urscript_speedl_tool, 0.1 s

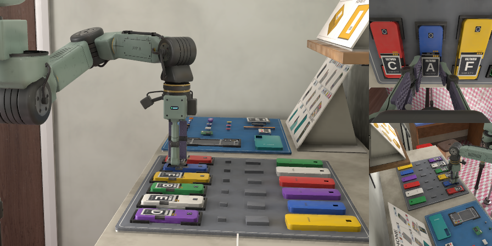R -17 324 1292, 0 100 0, -11 0 -99, 33. Base. Camera 369, 0 19 98, 100 -1 0

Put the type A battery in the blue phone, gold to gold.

speedl(in_tool([0.000, 0.000, 0.011, 0.00, 0.00, 0.00]), a=5)
rq_move(190)
set_base([0.000, 0.000, 0.00])
